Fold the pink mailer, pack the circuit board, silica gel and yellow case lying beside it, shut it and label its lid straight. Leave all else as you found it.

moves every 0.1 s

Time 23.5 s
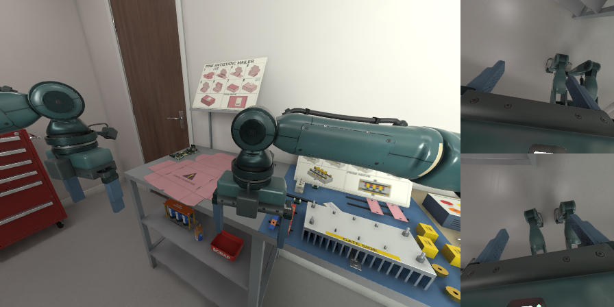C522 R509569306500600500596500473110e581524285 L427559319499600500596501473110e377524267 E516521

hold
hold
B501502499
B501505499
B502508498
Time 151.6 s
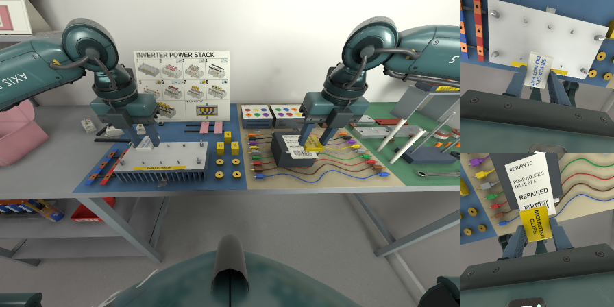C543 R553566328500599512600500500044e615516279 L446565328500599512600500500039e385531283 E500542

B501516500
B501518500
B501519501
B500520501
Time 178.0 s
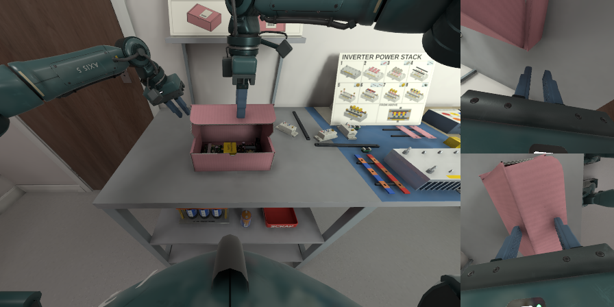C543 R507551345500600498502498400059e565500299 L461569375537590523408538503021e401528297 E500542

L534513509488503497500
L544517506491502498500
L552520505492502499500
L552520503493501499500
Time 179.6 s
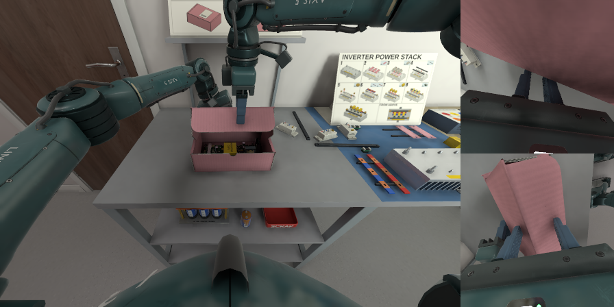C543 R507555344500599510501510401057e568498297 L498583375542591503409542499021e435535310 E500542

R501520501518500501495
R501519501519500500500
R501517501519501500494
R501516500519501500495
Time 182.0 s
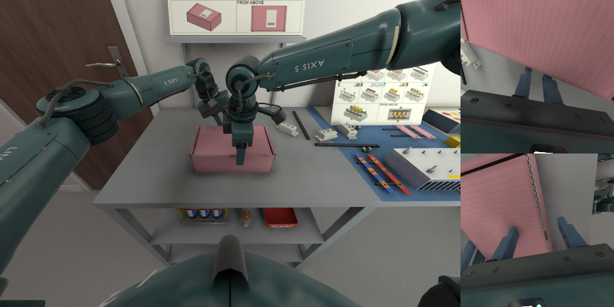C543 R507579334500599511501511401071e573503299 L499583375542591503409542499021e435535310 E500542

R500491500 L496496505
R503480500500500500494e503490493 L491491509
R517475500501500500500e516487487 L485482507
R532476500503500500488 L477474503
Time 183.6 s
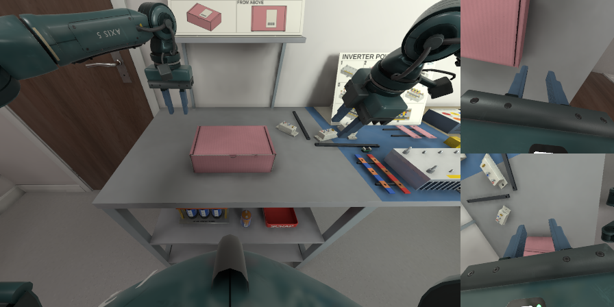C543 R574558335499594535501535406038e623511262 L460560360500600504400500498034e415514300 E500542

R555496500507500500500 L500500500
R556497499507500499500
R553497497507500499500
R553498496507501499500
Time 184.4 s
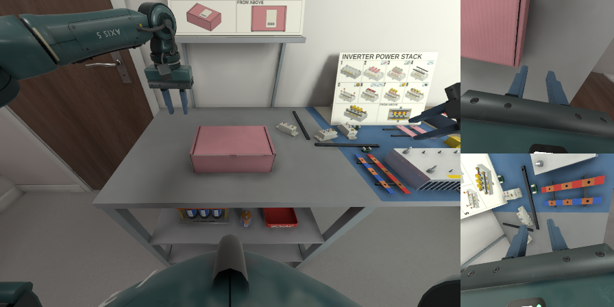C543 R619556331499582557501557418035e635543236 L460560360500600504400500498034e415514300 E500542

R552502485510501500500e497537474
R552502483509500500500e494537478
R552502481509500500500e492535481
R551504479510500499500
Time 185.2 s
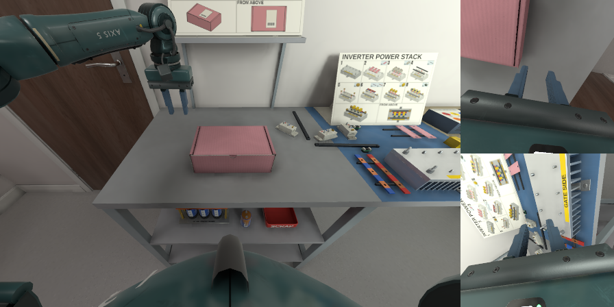C543 R663559312499562579500579438032e629568219 L460560360500600504400500498034e415514300 E500542

R550507471509500499500e495510495
R547507471509500499500e498501492
R530504481
R511501494
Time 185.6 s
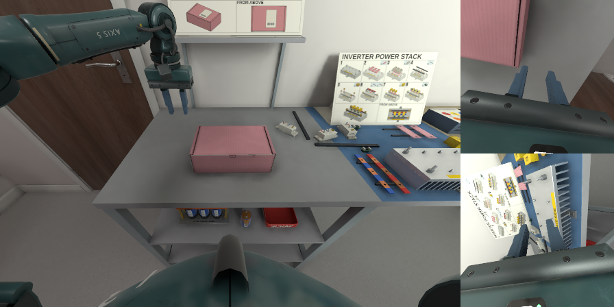C543 R679561303499553585500585447032e628570217 L460560360500600504400500498034e415514300 E500542

R501499501500500500500
hold
hold
hold
R499500500 B500498500
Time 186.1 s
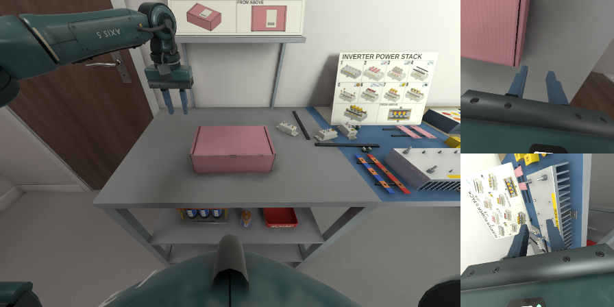C543 R679561303499553585500585447032e628569217 L460560360500600504400500498034e415514300 E500542

B500495500
B500492500
B500488500
B500485500
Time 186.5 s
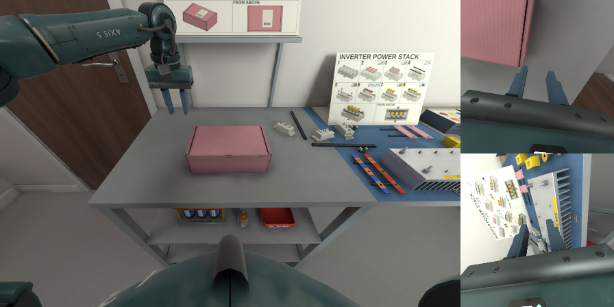C543 R679561303499553585500585447032e628569217 L460560360500600504400500498034e414514300 E500542

B500481500
B500478500
B500475500
B500473500
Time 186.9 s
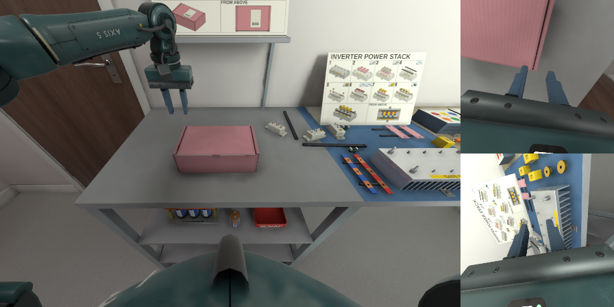C543 R679561303499553585500585447032e627569217 L460560360500600504400500498034e413514300 E500542

B500471500
B499468500
B499466500
B500464499
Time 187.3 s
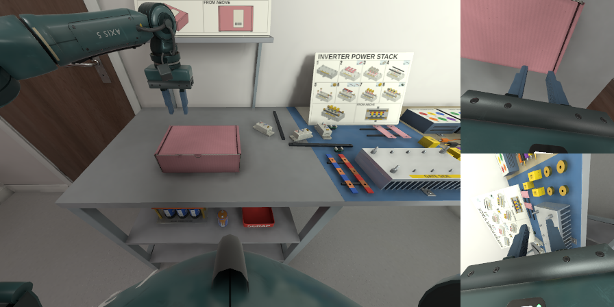C543 R679561303499553585500585447032e626569217 L460560360500600504400500498034e413514300 E500542

B500463499
B500462500
B500462500
B500461500
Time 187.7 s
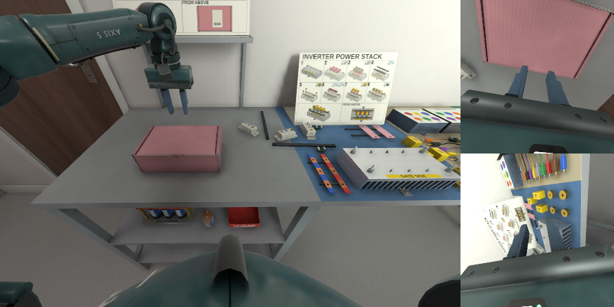C543 R679561303499553585500585447032e626569217 L460560360500600504400500498034e413514300 E500542

B500460500
B499460500
B499461500
B500462500
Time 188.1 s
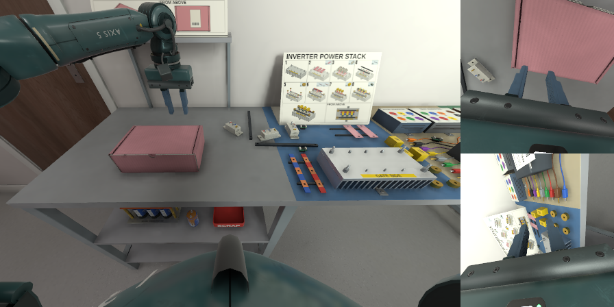C543 R679561303499553585500585447032e628569217 L460560360500600504400500498034e415514300 E500542

B500463500
B500464499
B500466499
B500468500
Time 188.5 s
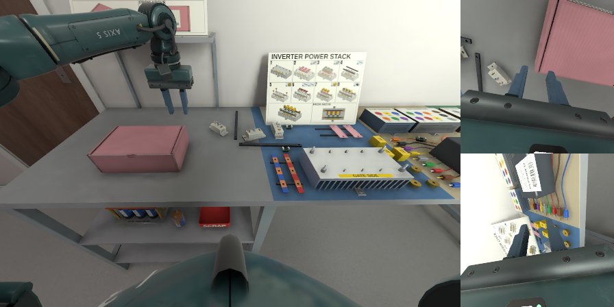C543 R679561303499553585500585447032e626569217 L460560360500600504400500498034e413514300 E500542

B500470500
B500472500
B500475500
B500478500
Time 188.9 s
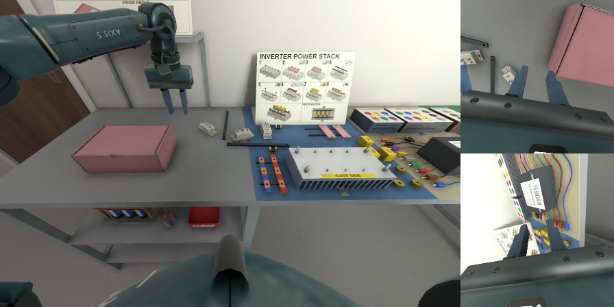C543 R679561303499553585500585447032e627569217 L460560360500600504400500498034e413514300 E500542

B499481500
B499484500
B500487500
B500491500
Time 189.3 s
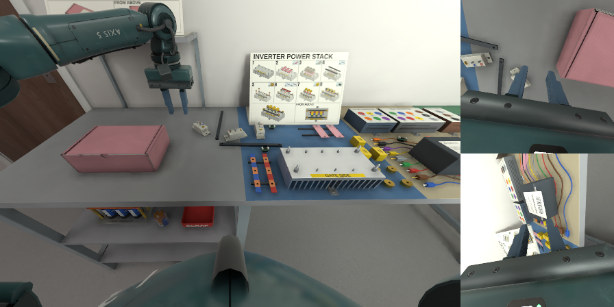C543 R679561303499553585500585447032e628569217 L460560360500600504400500498034e414514300 E500542

B500494500
hold
hold
hold
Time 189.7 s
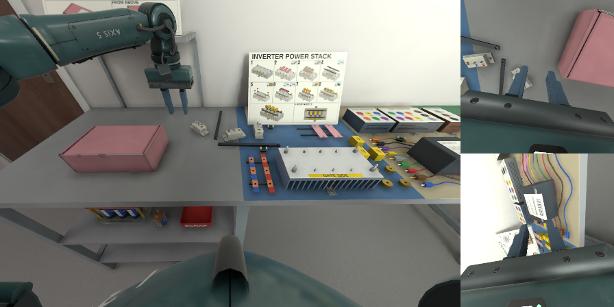C543 R679561303499553585500585447032e628569217 L460560360500600504400500498034e415514300 E500542

hold
hold
R499510509501500500500
R498520519502499500500
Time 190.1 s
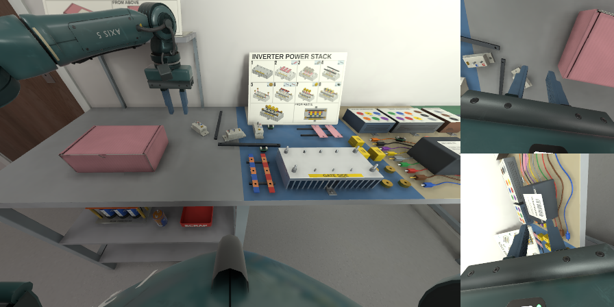C543 R679563304499553585500585447032e628570217 L460560360500600504400500498034e415514300 E500542

R497525523502499500500
R497523520502499500500
R498515512e498507504
R500505504501500500500
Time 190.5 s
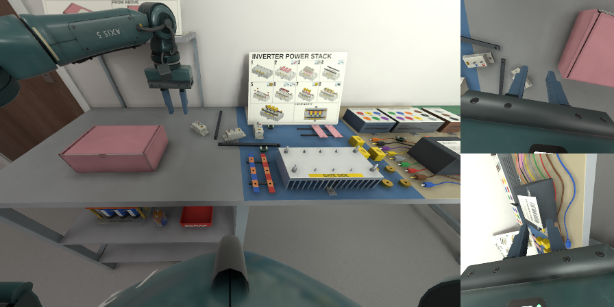C543 R678572313498550586501586450032e628572218 L460560360500600504400500498034e415514300 E500542

hold
hold
R500500500
R500502501
R500508506e500497498
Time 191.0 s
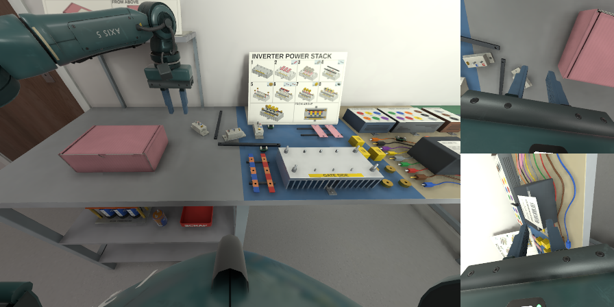C543 R678572313498550587501587450032e627572219 L460560360500600504400500498034e415514300 E500542

R500515511e502493497
R500517515500500499500e502495501
R500514516
R500508516
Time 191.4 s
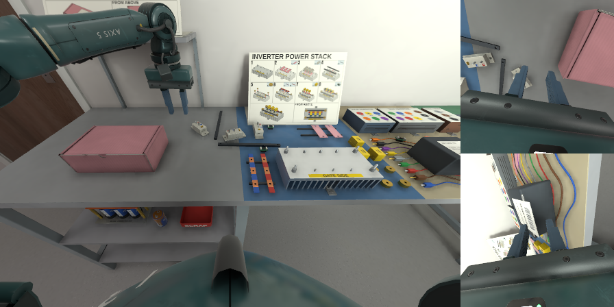C543 R678578319498550587501587450032e628571219 L460560360500600504400500498034e415514300 E500542

R500504515
R500501513e505489504
R500500509e504489501
R500500504
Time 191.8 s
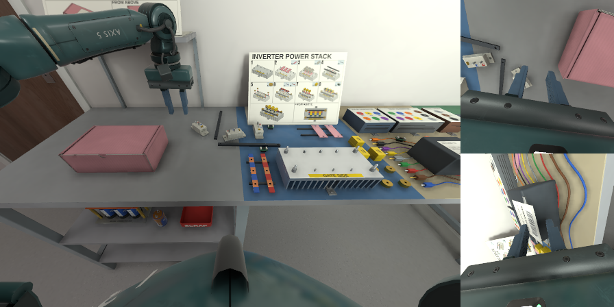C543 R678579324498550587501587450032e630567221 L460560360500600504400500498034e415514300 E500542

R500500501500500500482
R500498500
R499497500500500500469
R499496500
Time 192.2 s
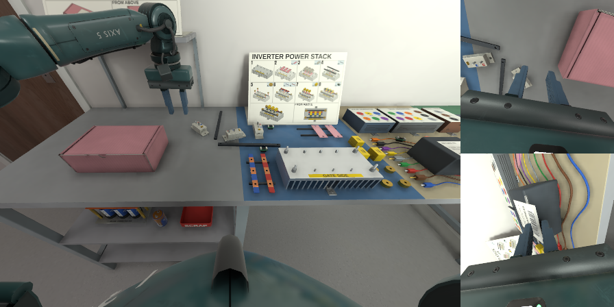C543 R678579324498550587501587450017e630566221 L460560360500600504400500498034e415514300 E500542

R500496500
R500496500
R500503499
R500502498
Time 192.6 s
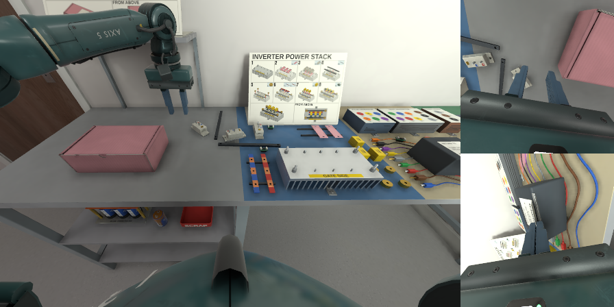C543 R678576325498548588502588452000e631566222 L460560360500600504400500498034e415514300 E500542

R500497498
R500487498
R500476498
R500468493
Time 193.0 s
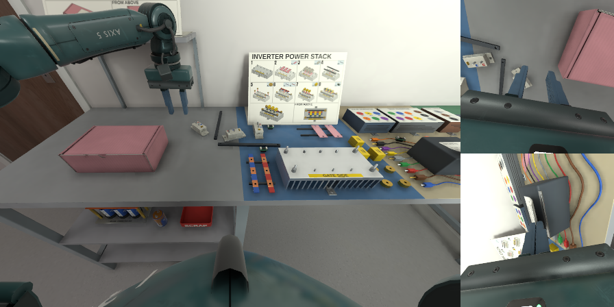C543 R678570324498550587501587450000e631563222 L460560360500600504400500498034e415514300 E500542

R500466489e502494501
R500477491e500499501
hold
hold
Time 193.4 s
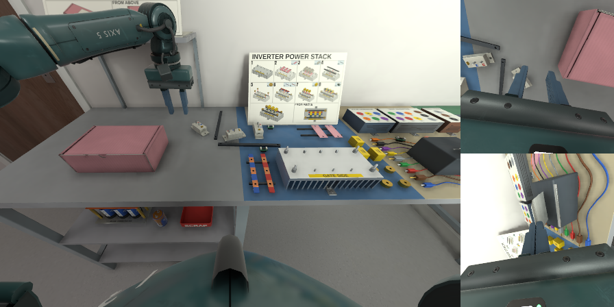C543 R678561321498550587502587450000e632562222 L460560360500600504400500498034e415514300 E500542

hold
R480491511499501500500
R460483521
R450479526499500500500e502494502
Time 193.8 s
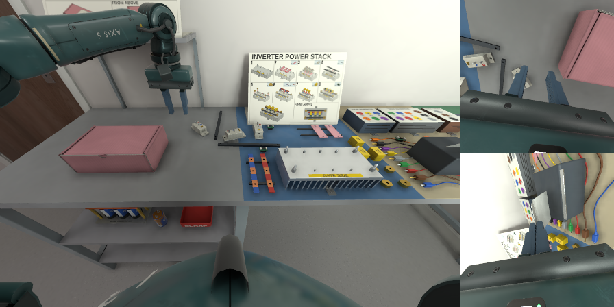C543 R669558325499551586501586449000e632561221 L460560360500600504400500498034e415514300 E500542

R451481525498500501500e503492506
R451483524498500500500e504489508
R450484523498500500500e504486509
R450486522e504484512
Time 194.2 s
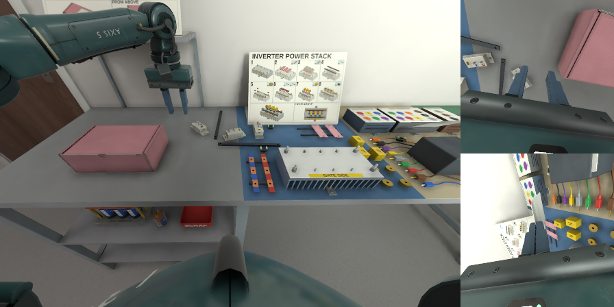C543 R651551334499553585501585447000e633556225 L460560360500600504400500498034e415514300 E500542

R450488522498501500500e504483514
R451493521
R450495520499500501500
R449498520
